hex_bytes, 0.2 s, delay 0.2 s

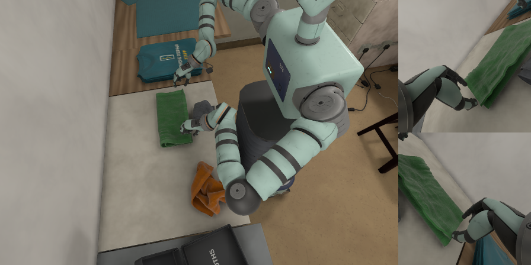R -127 740 707, -24 97 -9, -90 -26 -35, 23, tips 13 15 104, 13 63 105, 5 37 62. L -81 741 439, -24 97 1, 97 24 -5, 22, tips 13 -15 105, 12 -63 106, 5 -36 62. Base. Camera 1648, -4 86 51, 100 5 0

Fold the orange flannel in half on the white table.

87C87274D80687A6CBA3280080080080080080080080080070B8AC768738844997B83800800800800800800800800800800800800
